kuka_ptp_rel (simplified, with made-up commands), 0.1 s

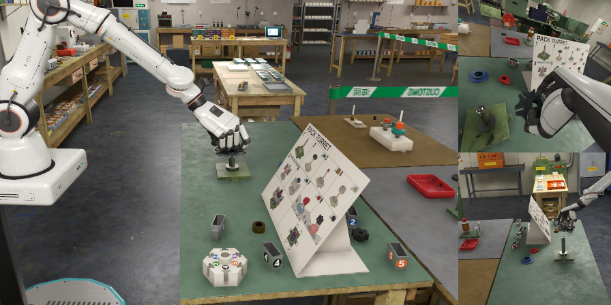R joints -12 20 109 -55 21 86, 721 116 1009, 16 24 -96, 87 -50 2, 20, tips 25 38 154, 25 94 156, 9 64 89, -15 61 79, -31 59 72. Torso joints 569. Base. Camera 739 -1070 1489, -2 92 -38, 100 3 1

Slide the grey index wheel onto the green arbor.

PTP_REL {A1 0.20, A2 0.00, A3 -0.53, A4 6.86, A5 -1.05, A6 -8.47}
GRIP(4.8)
